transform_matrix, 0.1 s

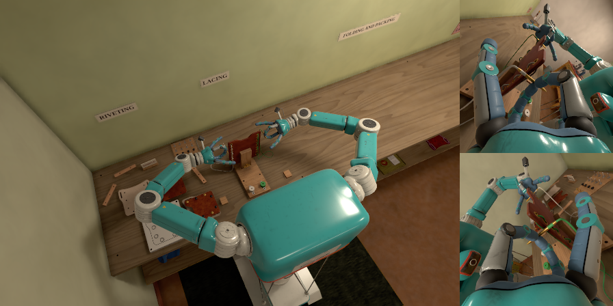R 465 -94 246, 0 99 -14, 0 -14 -99, 0, tips 0 -6 111, 76 0 121, 0 6 112, -75 0 121. L 465 102 246, 0 -99 -14, -1 -14 99, 0, tips 0 6 111, 77 0 122, 0 -6 111, -77 0 122. Base. Camera -244 330 1379, 51 -17 -84, -40 -92 -5
right matrix: 1.000 -0.002 0.003 0.465 -0.003 -0.140 0.990 -0.094 -0.002 -0.990 -0.140 0.246; gripper: 0.000; thumb: 0.000 -0.006 0.111; index: 0.076 0.000 0.121; middle: 0.000 0.006 0.112; ring: -0.075 0.000 0.121
left matrix: 1.000 -0.006 0.005 0.465 0.004 -0.139 -0.990 0.102 0.007 0.990 -0.139 0.246; gripper: 0.000; thumb: 0.000 0.006 0.111; index: 0.077 0.000 0.122; middle: 0.000 -0.006 0.111; ring: -0.077 0.000 0.122
base: 0.000 0.000 0.000

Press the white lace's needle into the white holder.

right matrix: 1.000 -0.002 0.003 0.465 -0.003 -0.140 0.990 -0.086 -0.002 -0.990 -0.140 0.247; thumb: 0.000 -0.001 0.108; middle: 0.000 0.000 0.107; ring: -0.076 0.000 0.122
left matrix: 1.000 -0.006 0.004 0.465 0.004 -0.139 -0.990 0.095 0.007 0.990 -0.139 0.246; thumb: 0.000 0.003 0.109; index: 0.077 0.000 0.121; middle: 0.000 0.000 0.106
